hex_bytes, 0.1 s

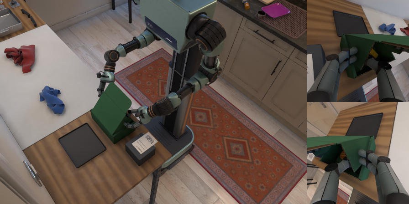R -207 1154 892, -13 62 -78, -83 36 43, 2, tips 0 -11 146, 12 8 146, -12 9 147. L -75 1153 738, -79 61 -2, -30 -37 88, 3, tips 0 11 146, 12 -9 147, -12 -10 147. Base. Camera 1281, 4 80 60, 100 -5 0

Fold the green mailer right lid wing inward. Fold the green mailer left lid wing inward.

800800800800800800FFF8007F3800800800800800800800800800800800800800F3F8008117FF8007F37FF8007F27FF800800800
